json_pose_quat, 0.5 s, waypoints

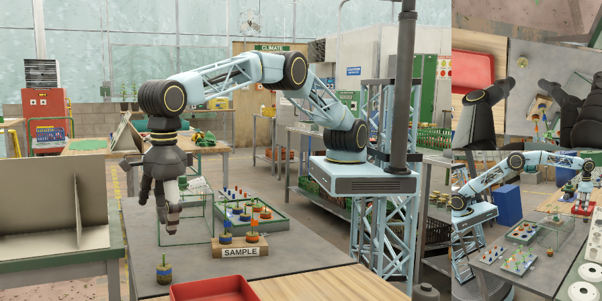R 676 652 148, -1 -1 -100, 39 -92 1, 45, tips 0 -35 176, 30 125 157, 0 33 178, -30 124 157. Base. Camera 549 1517 451, -1 -99 -16, -100 1 -1
{"arm": {"position": [0.676, 0.652, 0.148], "rotation": [0.005, 0.980, 0.197, -0.004], "gripper": 0.045, "thumb": [0.000, -0.035, 0.176], "index": [0.030, 0.125, 0.157], "middle": [0.000, 0.033, 0.178], "ring": [-0.030, 0.124, 0.157]}, "base": [0.000, 0.000, 0.000]}

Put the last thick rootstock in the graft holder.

{"arm": {"position": [0.684, 0.669, 0.099], "rotation": [0.000, 0.978, 0.210, -0.002], "gripper": 0.046, "thumb": [0.000, -0.036, 0.176], "index": [0.030, 0.124, 0.157]}}
